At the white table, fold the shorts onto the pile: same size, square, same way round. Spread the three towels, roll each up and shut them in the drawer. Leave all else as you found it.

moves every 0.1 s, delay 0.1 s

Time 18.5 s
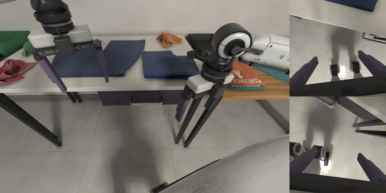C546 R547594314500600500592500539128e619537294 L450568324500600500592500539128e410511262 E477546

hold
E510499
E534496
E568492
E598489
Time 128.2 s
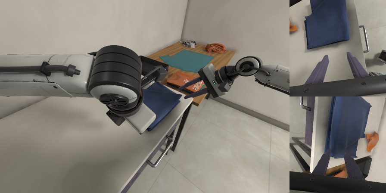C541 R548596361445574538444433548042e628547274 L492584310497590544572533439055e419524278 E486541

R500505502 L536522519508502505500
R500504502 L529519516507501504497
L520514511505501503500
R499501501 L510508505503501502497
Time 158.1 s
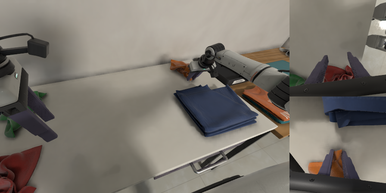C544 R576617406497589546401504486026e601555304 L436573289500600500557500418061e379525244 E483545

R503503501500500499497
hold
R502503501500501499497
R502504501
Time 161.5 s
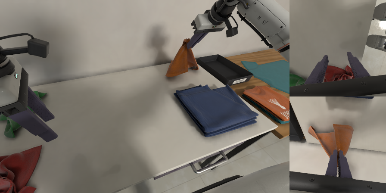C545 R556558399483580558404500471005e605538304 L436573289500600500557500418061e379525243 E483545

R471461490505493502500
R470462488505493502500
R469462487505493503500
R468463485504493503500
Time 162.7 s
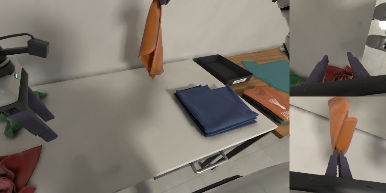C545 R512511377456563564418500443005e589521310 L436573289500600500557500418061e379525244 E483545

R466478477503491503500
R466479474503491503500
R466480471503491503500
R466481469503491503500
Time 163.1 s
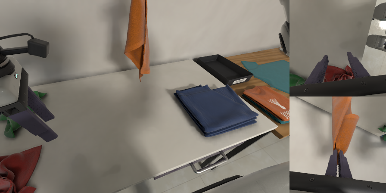C545 R499503368446558561425500434005e584519311 L436573289500600500557500418061e379525243 E483545

R466483467503491503500
R466485465503491503500
R467486465503492503500
R472489471502493502500
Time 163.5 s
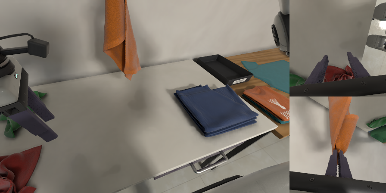C545 R485495354437553556434500425005e578515312 L436573289500600500557500418061e379525243 E483545

R480494479501495502500
R490497489
R498499497501499501500
R500500500
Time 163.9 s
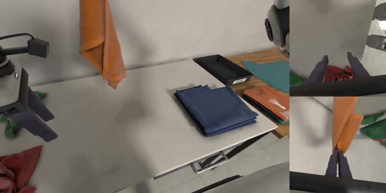C545 R476492344431550553439500421005e574513312 L436573289500600500557500418061e379525244 E483545

hold
R500500500
hold
hold
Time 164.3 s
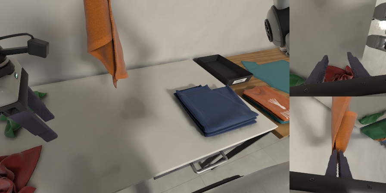C545 R476492344431550553439500421005e574513312 L436573289500600500557500418061e379525243 E483545

hold
E511488
E533464
E556439
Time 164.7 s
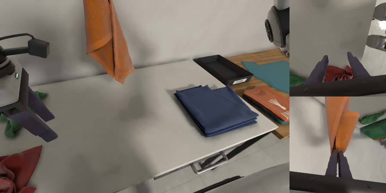C544 R477492344432550553439500421005e575513312 L437573289500600500556500417061e379525244 E483544

E566428
E555440
hold
hold
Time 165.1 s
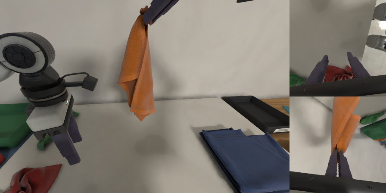C528 R508499345447550569421500439005e594520288 L455580302500600500533500406061e388532273 E498528

hold
hold
hold
hold
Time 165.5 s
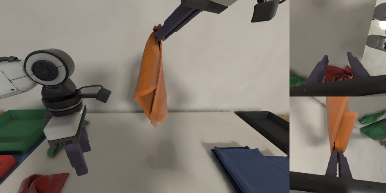C526 R511500344450550571419500442005e596521285 L457581303500600500531500405061e389533276 E500526

hold
hold
hold
hold
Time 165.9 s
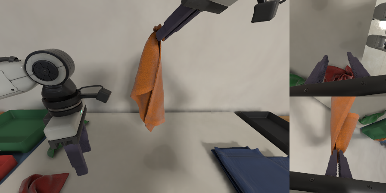C526 R511500344450550571419500442005e596521285 L457581303500600500531500405061e389533276 E500526

hold
hold
hold
hold
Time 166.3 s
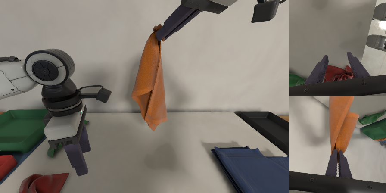C526 R511500344450550571419500442005e596521285 L457581303500600500531500405061e389533276 E500526

hold
hold
hold
hold
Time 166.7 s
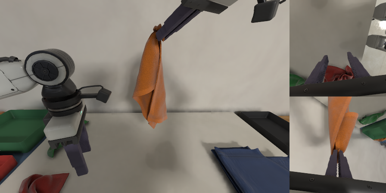C526 R511500344450550571419500442005e596521285 L457581303500600500531500405061e389533276 E500526

hold
hold
hold
hold
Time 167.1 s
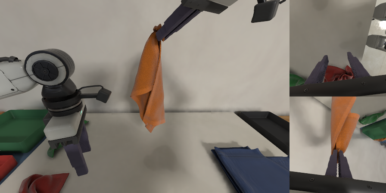C526 R511500344450550571419500442005e596521285 L457581303500600500531500405061e389533276 E500526

hold
hold
hold
hold
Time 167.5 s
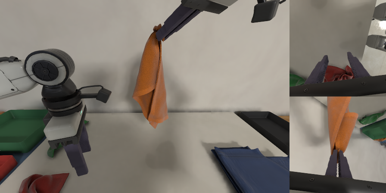C526 R511500344450550571419500442005e596521285 L457581303500600500531500405061e389533276 E500526

hold
hold
hold
hold
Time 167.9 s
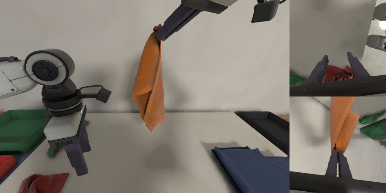C526 R511500344450550571419500442005e596521285 L457581303500600500531500405061e389533276 E500526

hold
hold
hold
hold
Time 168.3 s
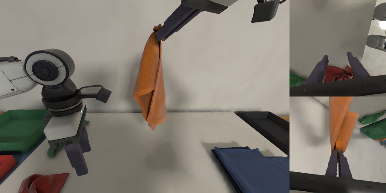C526 R511500344450550571419500442005e596521285 L457581303500600500531500405061e389533276 E500526

hold
hold
hold
hold
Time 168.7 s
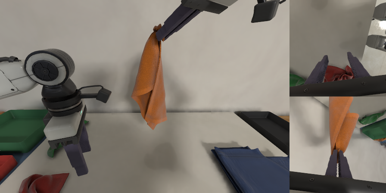C526 R511500344450550571419500442005e596521285 L457581303500600500531500405061e389533276 E500526

hold
hold
hold
hold
